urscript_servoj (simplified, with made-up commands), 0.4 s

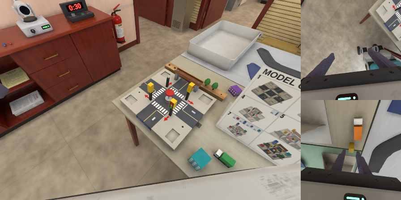R joints 86 77 -121 33 -83 74 101, 232 -827 868, -30 -23 -93, 60 -80 0, 40. L joints -7 123 31 112 129 -95 36, 341 334 1163, 0 0 -100, 0 -100 0, 128. Torso joints 384. Base. Camera 144 -9 1345, 60 -8 -80, -13 -99 0
right: servoj([1.5074, 1.3454, -2.1126, 0.5689, -1.4532, 1.2974, 1.7570])
right: rq_move(176)
left: servoj([-0.1295, 2.1469, 0.5453, 1.9633, 2.2450, -1.6605, 0.6255])
left: rq_move(0)
set_torso([0.384])
set_base([0.000, 0.000, 0.0000])

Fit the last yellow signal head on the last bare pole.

right: servoj([1.3658, 1.2996, -2.0963, 0.5001, -1.3372, 1.2272, 1.7190])
set_base([0.000, 0.000, 0.0003])
